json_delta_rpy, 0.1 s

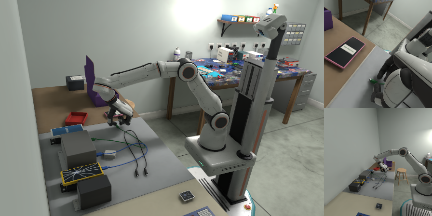R 589 -174 17, 16 -9 -98, -98 -16 -14, 4, tips 24 48 155, 25 86 157, 9 62 105, -14 57 94, -30 55 84. Base. Camera 868 1002 727, -38 -82 -44, -92 38 8

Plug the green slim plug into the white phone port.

{"arm": {"position": {"x": 0.0, "y": -0.6, "z": -6.2}}}
